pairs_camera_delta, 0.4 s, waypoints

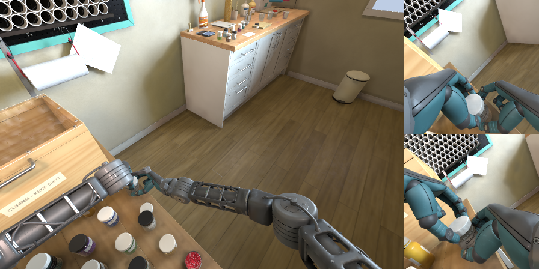R -275 214 697, -88 46 6, -31 -67 67, 40, tips 17 18 124, 24 74 125, 6 74 126, -10 43 56. L -276 181 665, 0 70 71, 53 60 -59, 40, tips 12 -18 124, 24 -73 125, 6 -73 124, -10 -43 56. Base. Camera 678, 0 -70 -71

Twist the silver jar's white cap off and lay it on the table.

R: position x=+3 y=+1 z=+1 rotation rx=+0.6 ry=+6.0 rz=+5.8 grip=-15 thumb thumb_x=+2 thumb_y=+40 thumb_z=-14 index index_x=-1 index_y=-21 index_z=-5 middle middle_x=-1 middle_y=-20 middle_z=-7 ring ring_x=+0 ring_y=+0 ring_z=+0 | L: position x=+1 y=+0 z=-1 rotation rx=+0.0 ry=-39.4 rz=-40.0 grip=-15 thumb thumb_x=+6 thumb_y=-22 thumb_z=-5 index index_x=-1 index_y=+11 index_z=-2 middle middle_x=+0 middle_y=+9 middle_z=-2 ring ring_x=+0 ring_y=+1 ring_z=+1 | base forward=+0 left=+0 turn_left=+0.0
